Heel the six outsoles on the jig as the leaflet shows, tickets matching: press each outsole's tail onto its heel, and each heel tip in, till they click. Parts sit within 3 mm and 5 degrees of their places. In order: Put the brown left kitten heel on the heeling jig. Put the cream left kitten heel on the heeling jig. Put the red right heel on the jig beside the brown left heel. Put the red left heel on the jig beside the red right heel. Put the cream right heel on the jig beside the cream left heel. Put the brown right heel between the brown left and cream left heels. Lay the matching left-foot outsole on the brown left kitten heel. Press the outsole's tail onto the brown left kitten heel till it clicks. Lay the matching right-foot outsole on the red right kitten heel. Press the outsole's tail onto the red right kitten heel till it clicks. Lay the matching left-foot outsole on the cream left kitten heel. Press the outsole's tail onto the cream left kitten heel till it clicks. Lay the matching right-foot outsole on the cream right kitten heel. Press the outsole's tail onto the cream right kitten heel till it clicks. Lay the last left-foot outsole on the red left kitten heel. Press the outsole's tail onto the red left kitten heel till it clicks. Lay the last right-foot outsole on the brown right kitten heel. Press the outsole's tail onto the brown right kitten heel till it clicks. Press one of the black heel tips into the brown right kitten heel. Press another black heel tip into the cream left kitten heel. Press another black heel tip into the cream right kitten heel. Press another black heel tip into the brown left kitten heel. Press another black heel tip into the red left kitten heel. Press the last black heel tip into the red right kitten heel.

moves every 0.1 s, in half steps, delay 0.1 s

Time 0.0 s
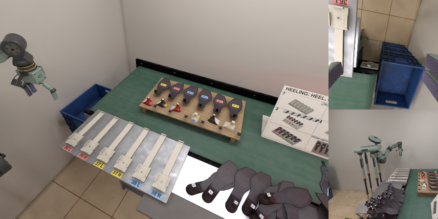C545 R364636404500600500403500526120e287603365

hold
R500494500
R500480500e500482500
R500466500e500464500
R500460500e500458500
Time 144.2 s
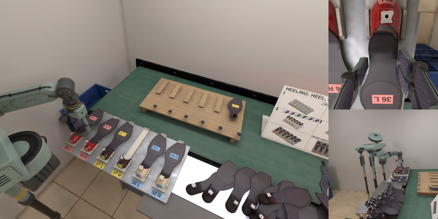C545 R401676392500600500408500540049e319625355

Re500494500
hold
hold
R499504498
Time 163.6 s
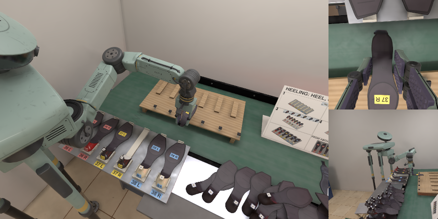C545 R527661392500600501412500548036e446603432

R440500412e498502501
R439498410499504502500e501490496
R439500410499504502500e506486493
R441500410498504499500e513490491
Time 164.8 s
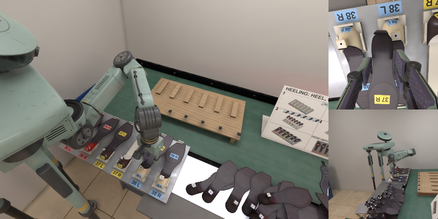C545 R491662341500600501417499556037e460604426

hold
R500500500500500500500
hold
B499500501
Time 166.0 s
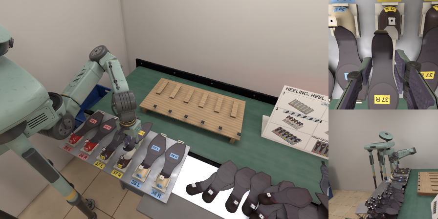C545 R468662361500600500410500543037e429605440

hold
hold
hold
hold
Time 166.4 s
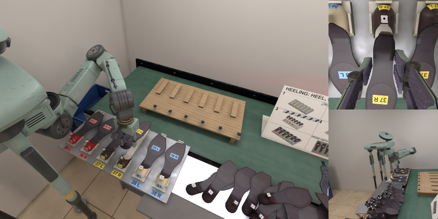C545 R467662361500600500409500542036e425605441

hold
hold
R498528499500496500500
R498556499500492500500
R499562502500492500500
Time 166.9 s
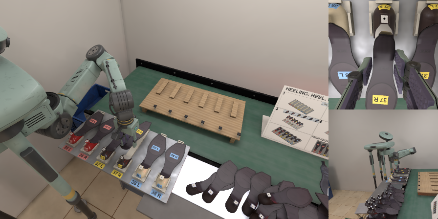C545 R467663361500600500409500542036e425606441

R499552502501492498500
R498530499
R498508499500498500490
R500500500500500500490
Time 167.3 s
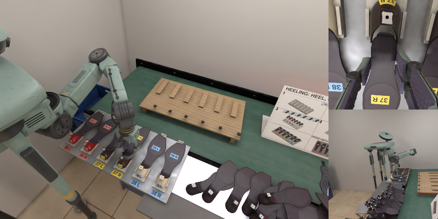C545 R466676362500600500407500536040e426610442

hold
hold
hold
hold
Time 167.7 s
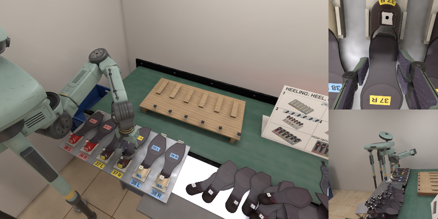C545 R466676362500600500407500536047e426610442

hold
hold
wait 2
R502500501
hold
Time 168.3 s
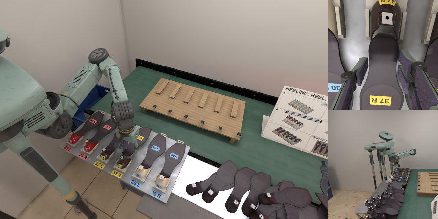C545 R466676362500600500407500536050e426610442

hold
hold
R499504498
R497508495
R496508493
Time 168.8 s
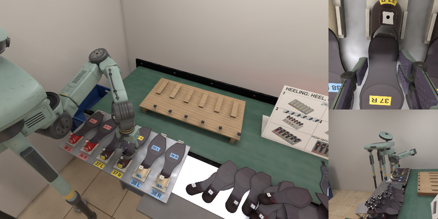C545 R466676362500600500407500536050e426610442

R496508493
R497512495
R499514498
R501512498
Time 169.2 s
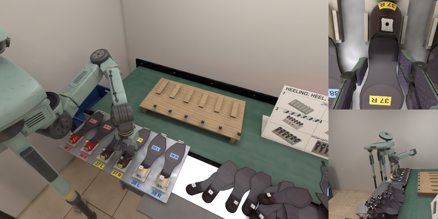C545 R466678360500600500407500536050e428611442

R501508498
hold
hold
hold
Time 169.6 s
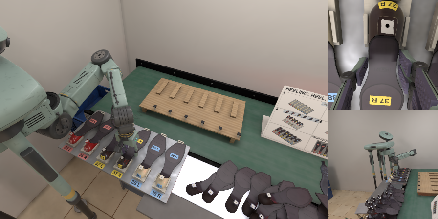C545 R466680360500600500407500536050e428611442

hold
R498500501499500502510
hold
hold
hold
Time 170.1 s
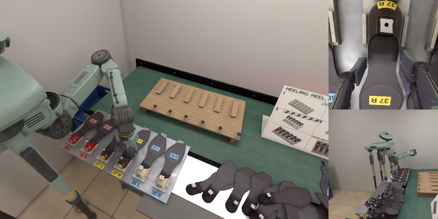C545 R465680360500600500407500536054e428612442

R500498500
R501484498
R502470499500502500460
R505478497500508500460
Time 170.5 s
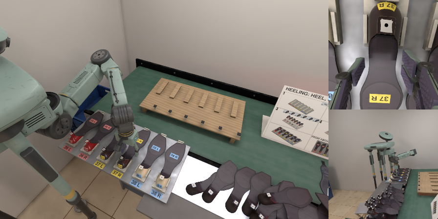C545 R465678360499600500407499537060e428611442

R503494495500512500460
R503500497500508500460
R501500498500502500465
R500500500
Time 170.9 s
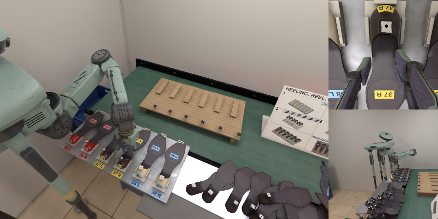C545 R466676359499600500409499542035e429611441

hold
R500504500
R500508500
R500514500e499500502
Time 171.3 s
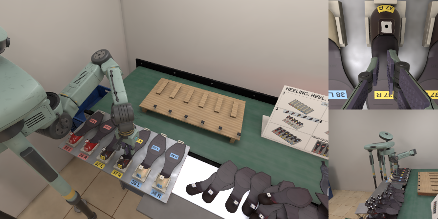C545 R466677359499600500409499542013e429611441

R500518500e499502502
R500522500e501506502
R500524500
R500524500
